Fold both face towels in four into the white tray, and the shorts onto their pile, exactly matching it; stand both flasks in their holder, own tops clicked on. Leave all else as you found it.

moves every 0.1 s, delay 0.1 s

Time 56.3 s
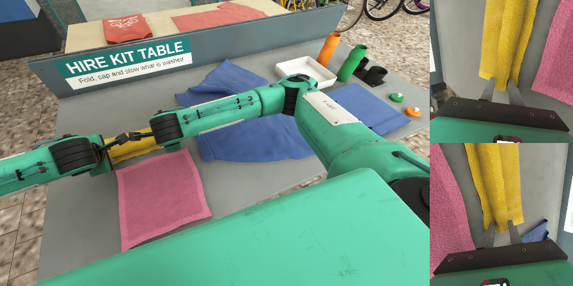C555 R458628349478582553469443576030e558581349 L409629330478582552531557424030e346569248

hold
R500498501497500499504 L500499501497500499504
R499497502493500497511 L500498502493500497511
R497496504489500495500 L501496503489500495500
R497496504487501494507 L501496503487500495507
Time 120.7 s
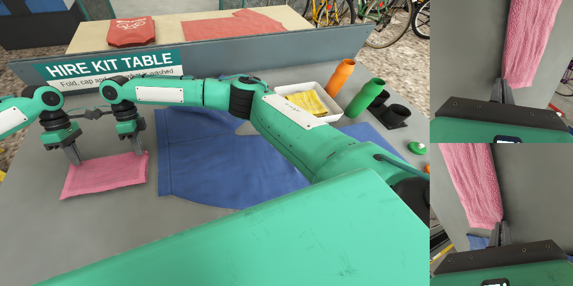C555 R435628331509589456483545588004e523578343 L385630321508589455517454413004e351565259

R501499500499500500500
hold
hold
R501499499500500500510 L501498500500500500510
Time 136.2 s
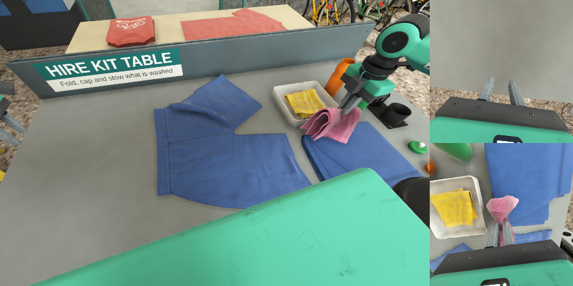C554 R602596350499600499524500403007e655549274 L354604329500600500519500402034e341553237

R511501503501503499500
hold
R502500500
R500499499500501500500
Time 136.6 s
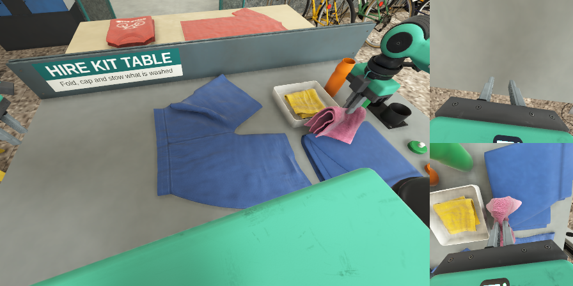C554 R605597351500600500522500402007e655548273 L354604329500600500519500402034e341553237

hold
hold
hold
hold
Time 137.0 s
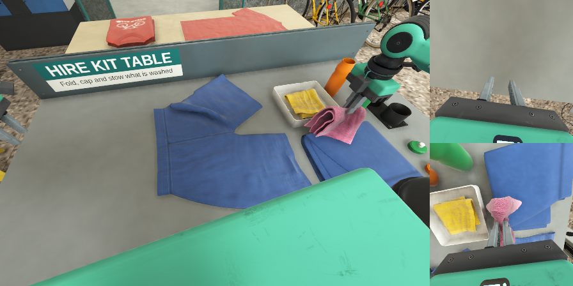C554 R605597351500600500522500402007e655548273 L354604329500600500519500402034e341553237

R499499499
hold
R499499499
hold
hold
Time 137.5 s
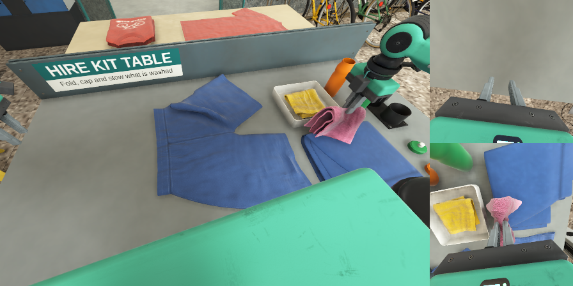C554 R604597351500600500522500402007e655548273 L354604329500600500519500402034e341553237

hold
R501505500498501500500
R502510502497501500500
R502512506495500499500
R500512509494500498500
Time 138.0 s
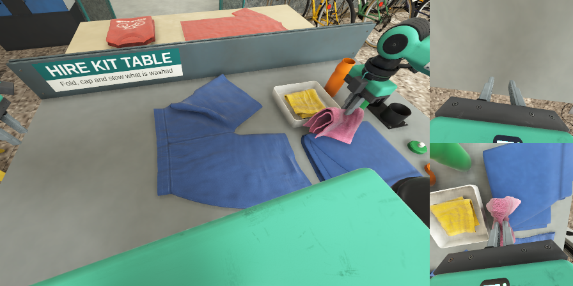C554 R605600352500600497521497402007e655549276 L354604329500600500519500402034e341553237

R498511512494500498500
R497509514494500499500
R496507517495501499500
R495506519495501498500
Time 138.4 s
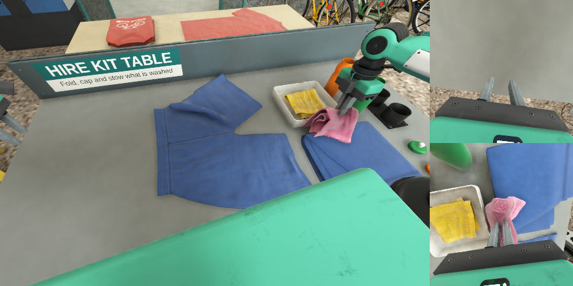C555 R604604358502599488522488403007e652551286 L354604329500600500519500402034e341553237

R495505520494500498500e488505531
R495505519494500498500e486504530 Le499502501
R496505519494500498500
R496504518494500498500
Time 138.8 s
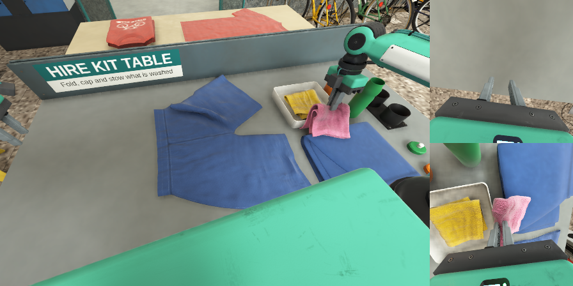C555 R602608366504598480521479404007e646554299 L354605329500600500519500402034e341554237

R495503518495500499500
R495502518495500499500
R496502519494500498500
R496503519494500498500
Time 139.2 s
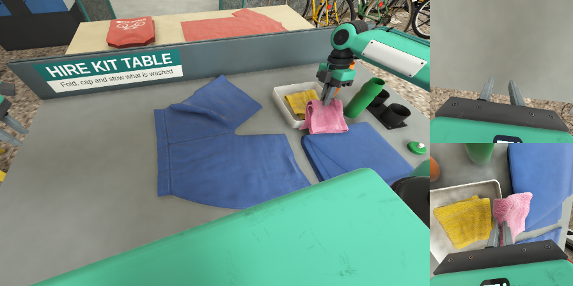C555 R600610375505596471520471407007e640557309 L354605329500600500519500402034e341554237

R496504519495500499500
R496504518496500499500
R495505518497500499500
R495506518497500499500e480503522
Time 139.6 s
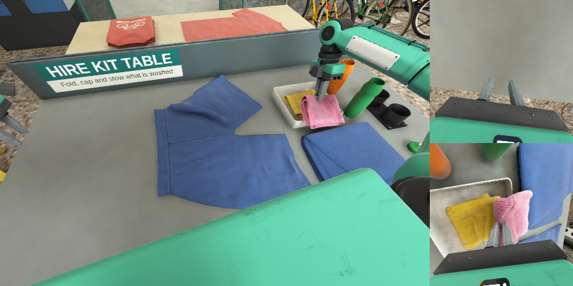C555 R599612383507593465520464409007e633559318 L354605329500600500519500402034e341554237

R496506518497500499500e480501521
R496506518497500499500
R496507518498500499500
R496507518499500499500
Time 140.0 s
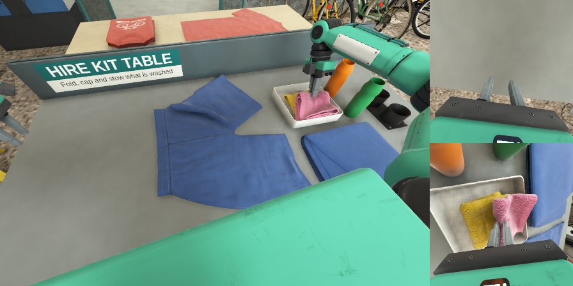C555 R597615391508591460519460411007e625560326 L354605329500600500519500402034e341554236

R496508518499499499500
R496508517
R496508515
R497507512
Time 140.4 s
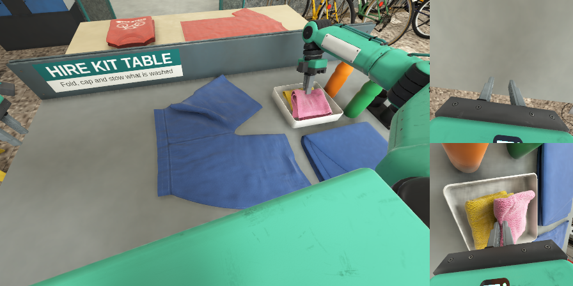C555 R595619399508591459520458411007e617562333 L354605329500600500519500402034e341554236

R498505509
R499503506499500499500
R499501503
R499499500500500500500
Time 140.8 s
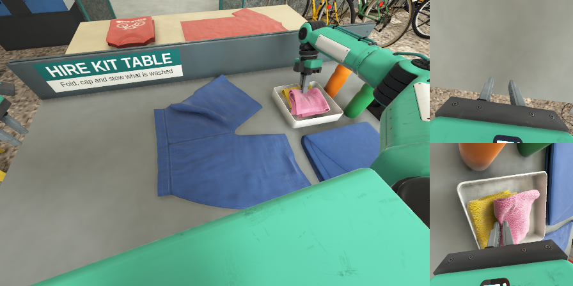C555 R594621403509590458519457412007e613563336 L354605329500600500519500402034e341554236

hold
hold
hold
R500499500500500500503
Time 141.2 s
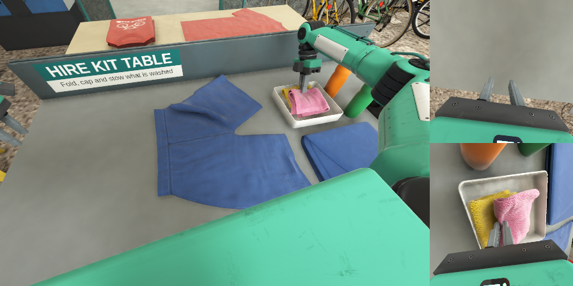C555 R594621403509591459520458411007e613563336 L354605329500600500519500402034e341554236

R500498500500500500513
R500497499
R500496499500500500510
hold
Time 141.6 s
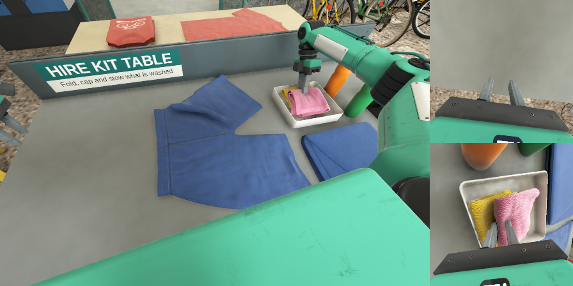C555 R594621403509591459520458412029e613563336 L354605329500600500519500402034e341554236

R500497499
R500498499
hold
hold
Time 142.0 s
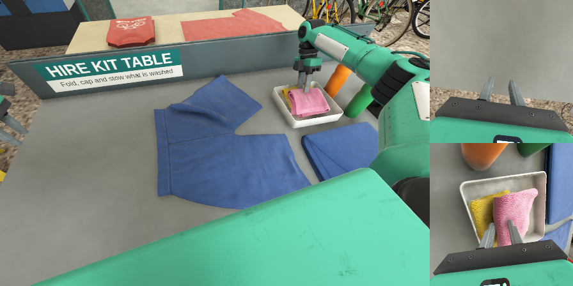C555 R594620403509591459520458412030e613563336 L354605329500600500519500402034e341554236

R499488503503500501500
R499477507506499501500
R498474508507496502500
R497478507506493503500
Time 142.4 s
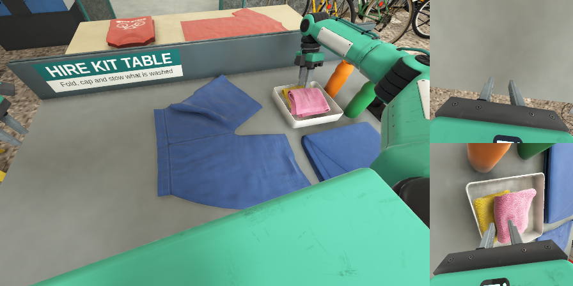C555 R594613406508593465522464409030e614560335 L354605329500600500519500402034e341554236

R495483505505489504500
R493488503504487505500
R490490501504485505500e501493501
R488491500503485505503
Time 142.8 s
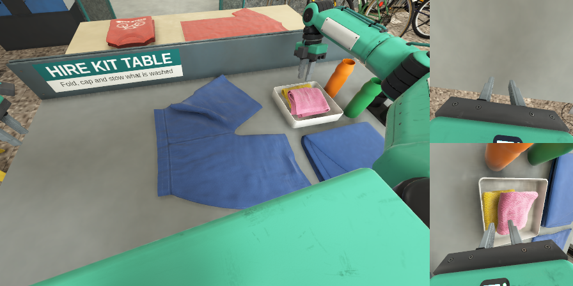C555 R591608408508596473541472413030e616557334 L354605329500600500519500402034e341554236

R486492500503486505500
R485494500503486504500
R484495499503485504500
R482495499504485505500
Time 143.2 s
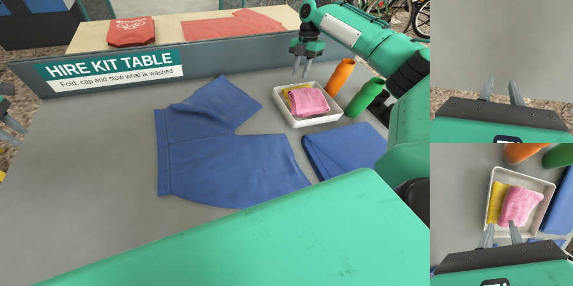C555 R584605408507598479560479423033e616556334 L354605329500600500519500402034e341554236

R482496499504486505500
R482497499503486505500
R482498499503485504500
R482499499503485504500
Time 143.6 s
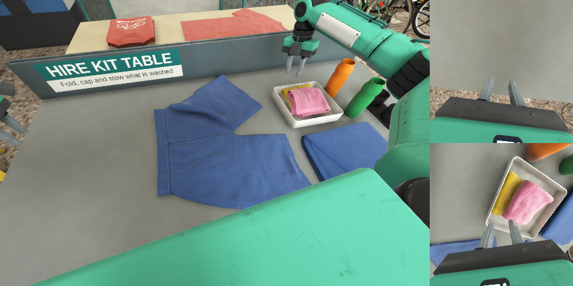C555 R576604409504599485577487437033e617557333 L354605329500600500519500402034e341554236

R483499499502485503500
R484499500501485502500
R483500500502485502500
R483500500502484502500
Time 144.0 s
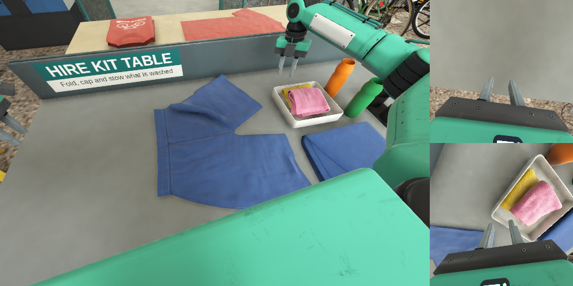C555 R569604409504599489589492456033e615557335 L354605329500600500519500402034e341554236

R482500499502484502500
R481500499502485502500e491497507
R481501500502485501500e490498507
R481501500502485501500
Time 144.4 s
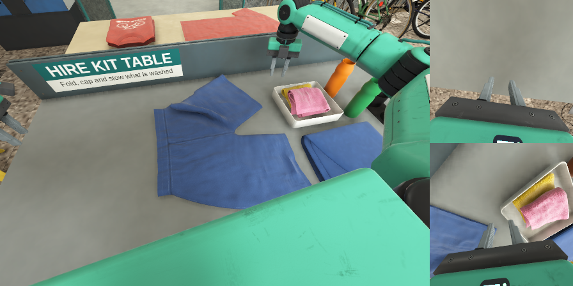C555 R561604409504600493597495477033e613557336 L354605329500600500519500402034e341554236

R481503499501485502500
R480503499501484502500
R480504499502484502500
R479504499502485502500
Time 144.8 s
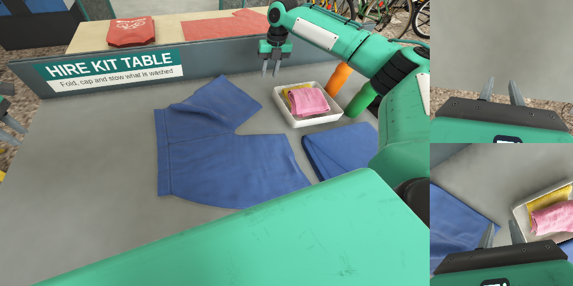C555 R553606409502600496600498500033e609558338 L354605329500600500519500402034e341554236

R478505499502485501500
R478505499502485501500
R481505499501487502500
R483504500501488502500
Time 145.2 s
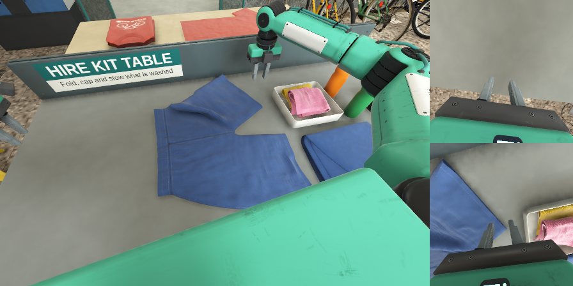C555 R543609409501600499598499522033e605560341 L354605329500600500519500402034e341554236

R488504500501491501500
R492502499501494500500
R496501499501497500500
hold
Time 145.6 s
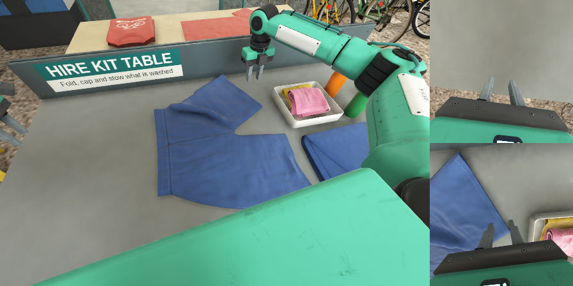C555 R539610410500600500595500531033e603560342 L354605329500600500519500402034e341554236

R500499499
hold
R499499499
R493499501500497500500
R487501504500494500500
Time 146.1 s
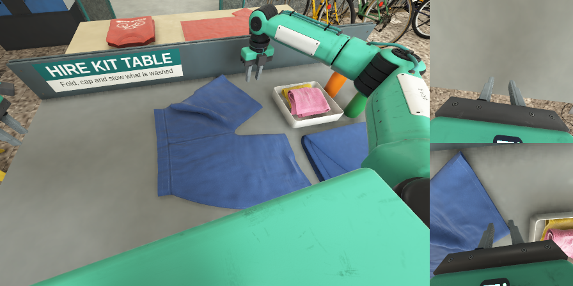C555 R538610410500600500594500533033e602561342 L354605329500600500519500402034e341554236

R480504506500491500500e480498509
R477507507500489501500
R478510506500487500500
R482515505500487500500
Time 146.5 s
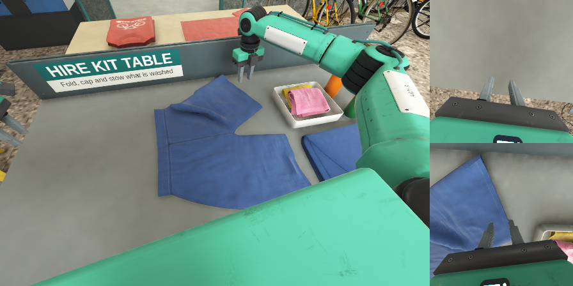C555 R529613413500600500588500547033e594561346 L354605329500600500519500402034e341554236

R487517504500487500500
R492518502500488501500
R496519500500492501500
R499519499501495500500
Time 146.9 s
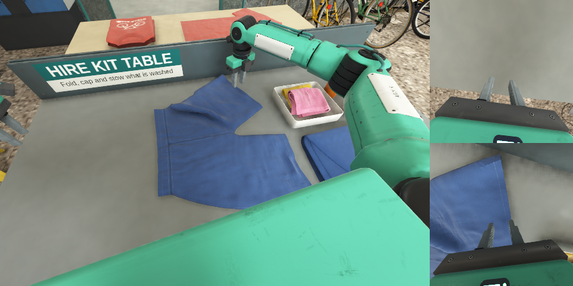C555 R525622414499600499579501561033e590565347 L354605329500600500519500402034e341554236

R500517499
R501514499
R501507499
hold
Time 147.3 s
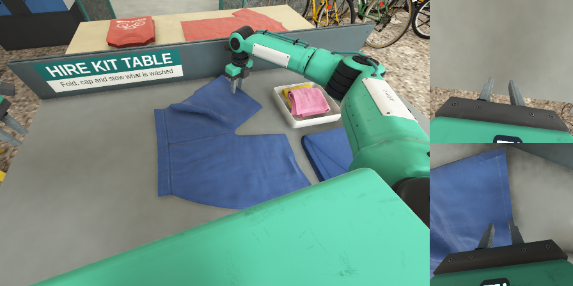C555 R525628414500600500578500562033e590567346 L354605329500600500519500402034e341554236

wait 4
R501499500
hold
hold
hold
R501501499
R501505499
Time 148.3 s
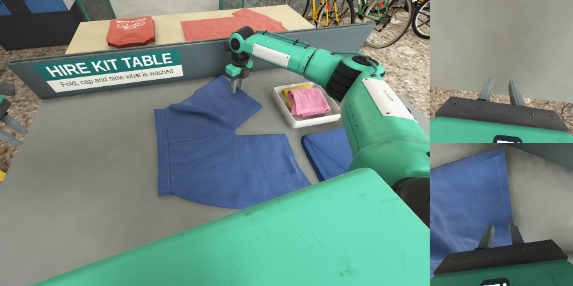C555 R525628414500600500578500562033e590567347 L354605329500600500519500402034e341554236

R501508499
R500509499
R500507499
R501504499
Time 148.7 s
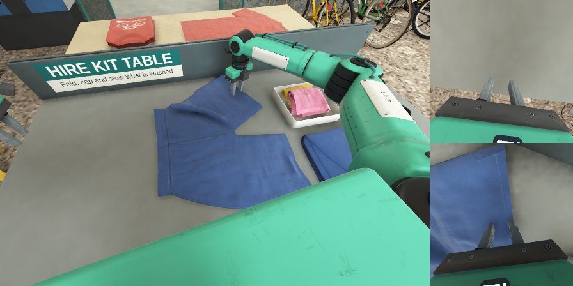C555 R525631414500600500578500562033e589569346 L354605329500600500519500402034e341554236

R501503499
hold
hold
hold
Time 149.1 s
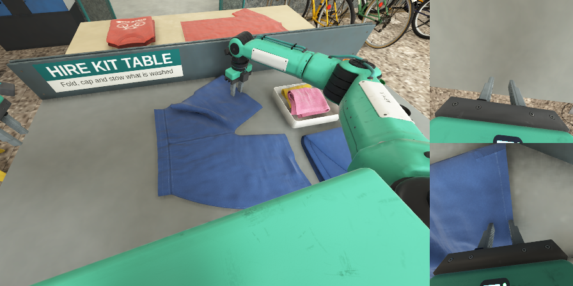C555 R525631415500600501578500562033e589569347 L354605329500600500519500402034e341554237

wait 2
R501502499499500500496
hold
R501502499500500500497
hold
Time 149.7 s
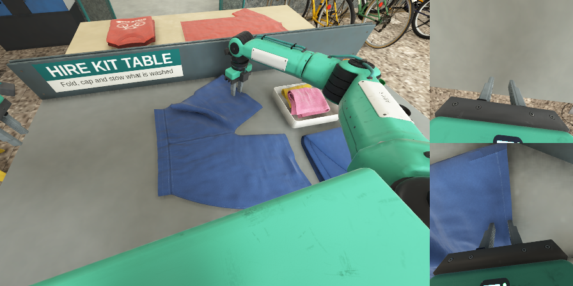C555 R525631415500600500578500562026e589569347 L354605329500600500519500402034e341554237

R502502499500500500497
hold
hold
R502503499
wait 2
R502502499
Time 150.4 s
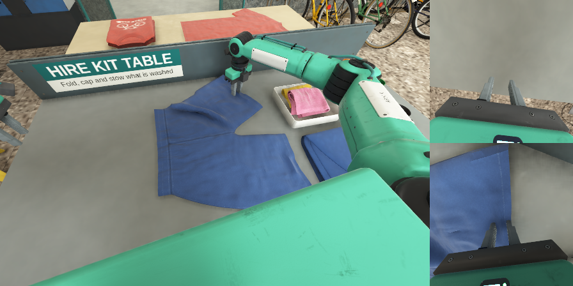C555 R525631415500600500578500562024e589569347 L354605329500600500519500402034e341554237

hold
hold
R502503499
hold
R502502499
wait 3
R502503499
hold
hold
R502502499
hold
hold
R502503499
hold
R502502499
hold
hold
R502503499
hold
R502502499
hold
hold
R502503499
hold
R502502499
hold
hold
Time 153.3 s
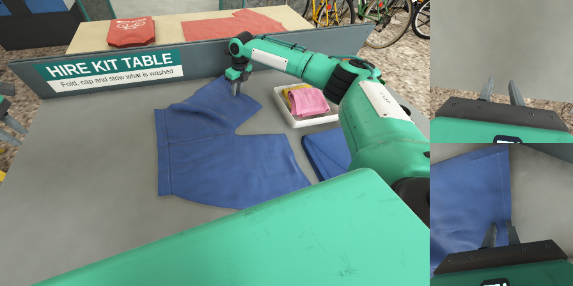C555 R525631415500600500578500562024e589569347 L354605329500600500519500402034e341554237

R502503499
hold
R502502499
hold
hold
R502503499
hold
R502502499
hold
hold
R502503499
hold
R502502499
hold
R502503499500500500494
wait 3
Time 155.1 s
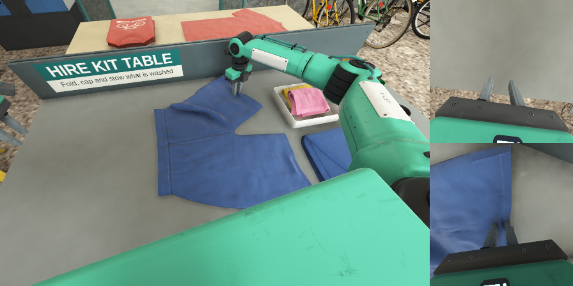C555 R525631415499600500578500563018e589570347 L354605329500600500519500402034e341554237

R502502499500500500495
hold
R502503499500500500497
hold
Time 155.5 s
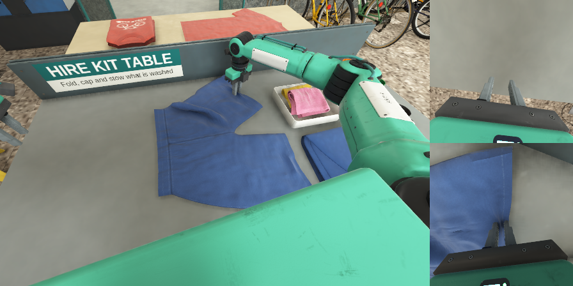C555 R525631415499600501578500563010e589570346 L354605329500600500519500402034e341554237

R501502499499500500495
R501502499499500500495
hold
R502503499
hold
R502502499500500500490
